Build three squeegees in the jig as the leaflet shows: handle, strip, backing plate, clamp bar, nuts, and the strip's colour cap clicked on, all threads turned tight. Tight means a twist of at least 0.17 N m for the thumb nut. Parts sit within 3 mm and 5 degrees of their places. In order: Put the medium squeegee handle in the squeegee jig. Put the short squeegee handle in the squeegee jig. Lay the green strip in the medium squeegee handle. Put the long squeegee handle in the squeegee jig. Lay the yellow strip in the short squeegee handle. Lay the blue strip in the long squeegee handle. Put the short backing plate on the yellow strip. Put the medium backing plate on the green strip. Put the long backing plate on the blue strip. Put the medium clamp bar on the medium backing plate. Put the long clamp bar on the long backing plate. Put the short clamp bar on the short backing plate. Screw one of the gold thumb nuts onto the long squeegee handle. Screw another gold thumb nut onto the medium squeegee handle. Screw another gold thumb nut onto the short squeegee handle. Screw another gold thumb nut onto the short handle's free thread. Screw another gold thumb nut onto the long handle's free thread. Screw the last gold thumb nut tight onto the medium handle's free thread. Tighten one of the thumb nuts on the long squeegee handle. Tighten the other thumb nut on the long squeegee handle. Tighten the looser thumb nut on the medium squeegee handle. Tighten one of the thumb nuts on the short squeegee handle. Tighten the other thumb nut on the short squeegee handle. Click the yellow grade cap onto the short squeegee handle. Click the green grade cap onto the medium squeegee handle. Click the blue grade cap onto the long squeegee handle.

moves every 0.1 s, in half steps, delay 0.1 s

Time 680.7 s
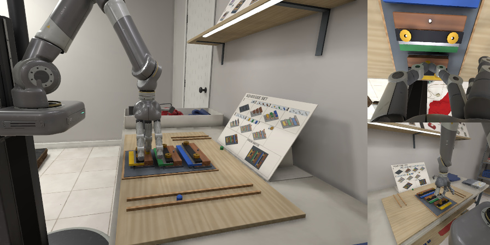C513 R467565426501600500525500403000t500489675i530618663m500508678r470617663e411420454

R498530501i500499500r500499500
R498534501i500502498r500503498
Ri500504497
hold
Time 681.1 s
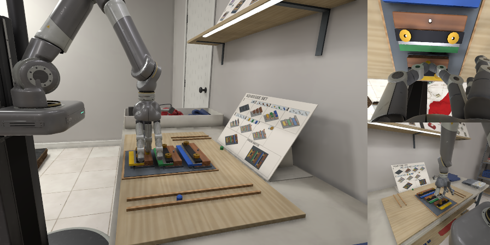C513 R467565426501600501525500403000t500490674i530613666m500508678r470614665e411420454

hold
R498522501r500501499
R498512501
R498502501
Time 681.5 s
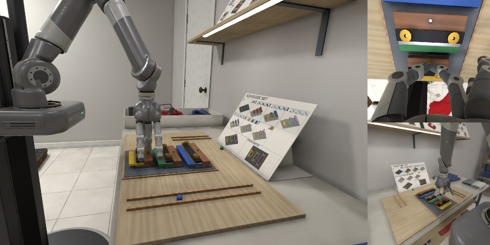C513 R467565426501600501526501403000t500490674i530617663m500509678r470617664e411420454

R498494501
hold
R498498501
Rt500504498m500490495
Rt500505498i500499501m500489495r500499501
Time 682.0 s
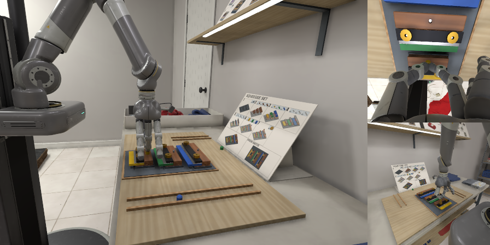C513 R467564426500600500526500403000t500489675i530617663m500508679r470617663e409419454

hold
Rt500501499i500501499m500494497r500501499
Rt500493500i500505496m500505499r500505496
Rt500489501i500508493m500512500r500508494
Rt500489501m500512500
Rr500503497
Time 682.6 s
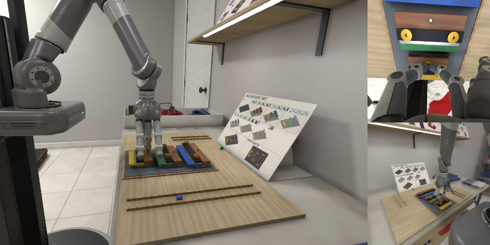C513 R467564426500600500526500403004t500484675i530621660m500512678r470622660e409419454

Rm500504500r500501499
Rr500503497
hold
hold
R501502502496500498500
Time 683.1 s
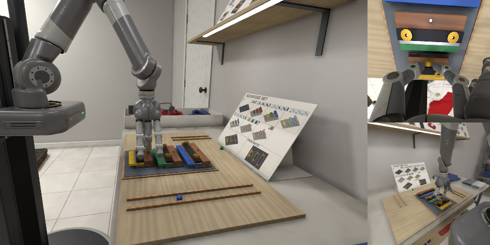C513 R467564426500600500526500403020t500477676i530624657m500520678r470622659e409419454

R501506502492500499500
R500512500492500499500
R500516500
R500512500
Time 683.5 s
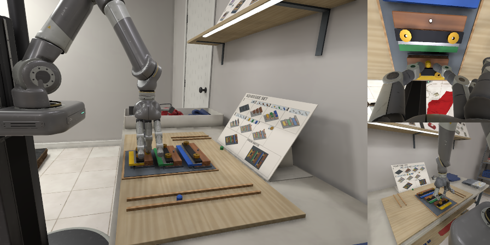C513 R467565426501600496526496403020t500477676i530624657m500521678r470622659e409420457

R500504500
hold
hold
Rt500506500m500495500r500502498
hold
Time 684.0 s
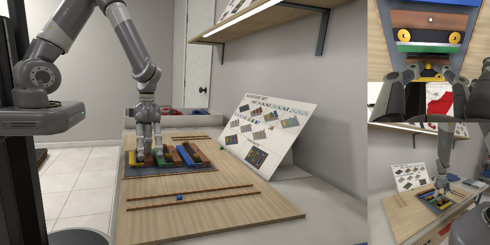C513 R467567426502600496526495403020t500477676i530624657m500521678r470622659e410421457

Rm500495500
Rt500500499m500495500r500503497
Rt500503499i500500501m500497499r500503497
Rt500505498i500496504m500495498r500500499
Ri500494505r500499501
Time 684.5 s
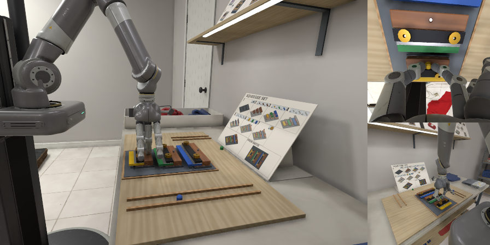C513 R467567426502600496526495403013t500480676i530625657m500516679r470621660e410421457

Ri500493506r500498501
Ri500493505r500499500
Ri500493505r500499501
Ri500494504r500494504
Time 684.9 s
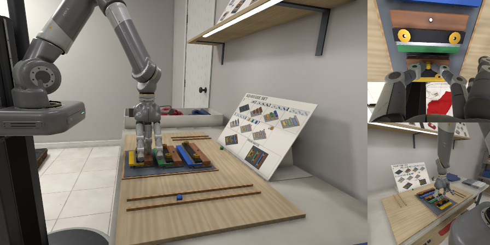C513 R467567426502600496526495403012t500481676i530617663m500516678r470617663e410421457

hold
R500496500i500497502r500497502
Rr500498501
R500496500
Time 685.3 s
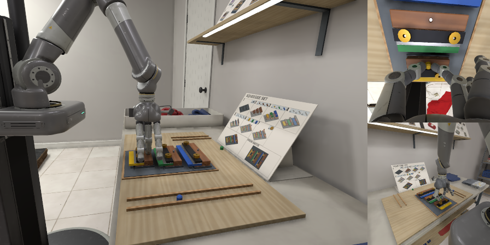C513 R467567426502600496526495403011t500481676i530612667m500516678r470612667e410421457

R500496500
hold
hold
hold
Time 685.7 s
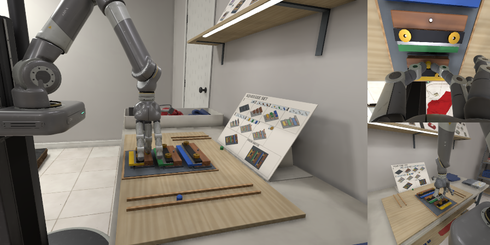C513 R467566426502600496526495403009t500482676i530611668m500515678r470610668e410420457

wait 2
Rt500501500m500498500
Rt500499500m500499500
Rt500498500m500502500
Rt500497500m500503500
Rt500496500m500505500
Rt500496500
Ri500506496m500504500r500506496
Rt500498500i500510493r500510493
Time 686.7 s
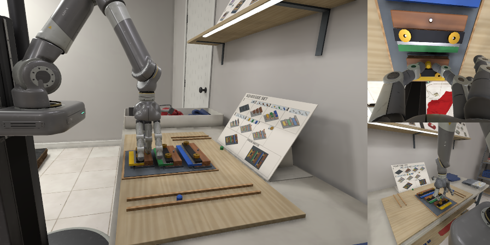C513 R467566426502600496526495403018t500478676i530611668m500519678r470611667e410421457

Ri500511492r500511492
Rt500499500i500508494m500501500r500508494
Ri500505496r500505496
hold
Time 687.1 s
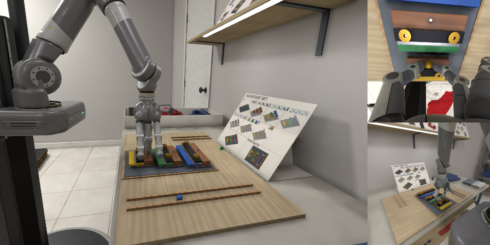C513 R467566426502600496526495403021t500477676i530624658m500521678r470624658e410421457

Ri500501499r500501499
Ri500501499
hold
R502492499t500499500m500501500r500502498
R503478500
R520470510500506500500
R549474526500514500500
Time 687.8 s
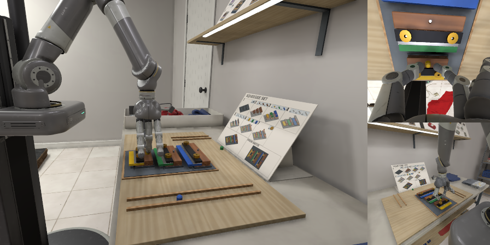C513 R467564426502600496526495403022t500476676i530625657m500522678r470623659e408420457

R576486536498518501500
R589496544498522501500e543546556
R593498546500522500500e546552553
R593500546502522499500e547554545
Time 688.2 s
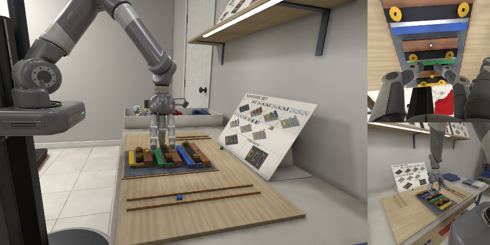C513 R482560434500600495512495401023t500476676i530625657m500522678r470623659e413426465

R592500545502524499500
R592500545502524499500
R593500546502522499500
R591500548500522497500
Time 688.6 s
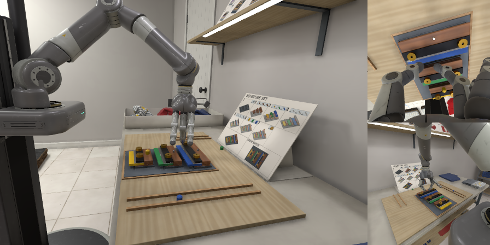C513 R503560444499600495494495400023t500476676i530625657m500522678r470623659e424439474

R592500545499522498500
R592500545502522499500
R592500545502522499500
R593500544500522497500
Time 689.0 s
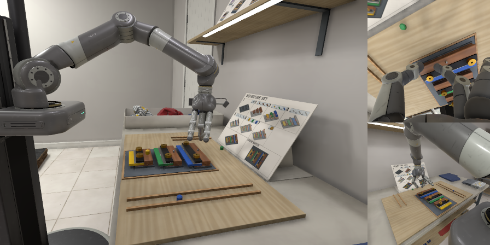C513 R523560455498600495477494403023t500476676i530625657m500522678r470623659e435453478

R591504543500522497500
R584512541502520499500
R560522528502514499500
R529530513502508496500
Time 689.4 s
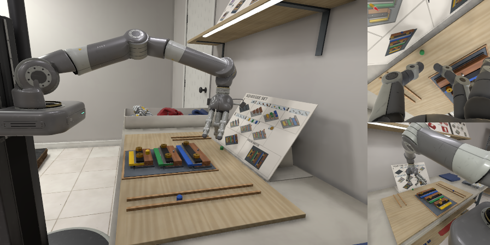C513 R543561465497600494461493408023t500476676i530625657m500522678r470623659e449470474

R508524504502502496500
hold
hold
hold
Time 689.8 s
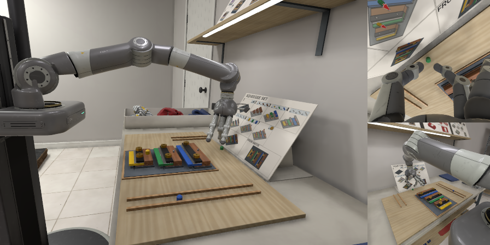C513 R546566467497600495458494410023t500476676i530625657m500522678r470623659e452476473

hold
hold
hold
hold
R499512498
